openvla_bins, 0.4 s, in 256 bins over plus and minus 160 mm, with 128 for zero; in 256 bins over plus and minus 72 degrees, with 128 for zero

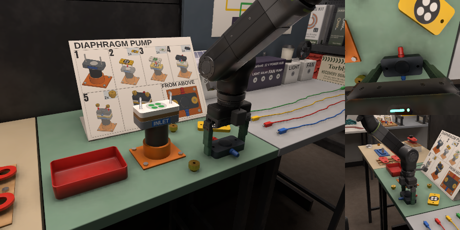R 144 81 633, -1 92 39, 87 -19 46, 110. Camera 340, 1 -92 -40

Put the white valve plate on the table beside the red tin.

123 91 111 128 128 128 255
